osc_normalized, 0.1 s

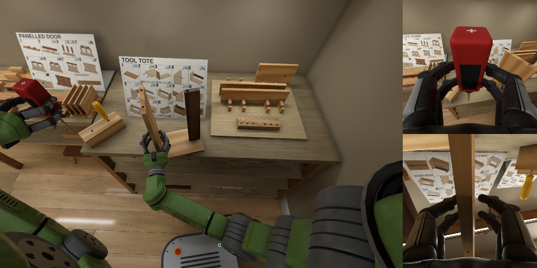R 547 128 911, 100 3 0, -3 100 1, 31, tips 19 -24 147, 18 23 147, -18 24 147, -18 -23 147. L 506 371 1182, 88 -32 -34, -34 -94 0, 34, tips 19 25 146, 18 -26 145, -18 -26 145, -18 25 146. Base. Camera 103 -7 1561, 55 -8 -83, -13 -99 0

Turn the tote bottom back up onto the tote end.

[-0.105, -0.001, -0.001, 0.000, 0.000, 0.000, 0.51, 0.000, 0.000, 0.000, 0.000, 0.000, 0.000, 0.000, 0.000, 0.000, 0.000, 0.000, 0.000, 0.000, 0.000, 0.000, 0.000, 0.000, 0.000, 0.69, 0.000, 0.000, 0.000, 0.000, 0.000, 0.000, 0.000, 0.000, 0.000, 0.000, 0.000, 0.000, 0.000, 0.000, 0.000]
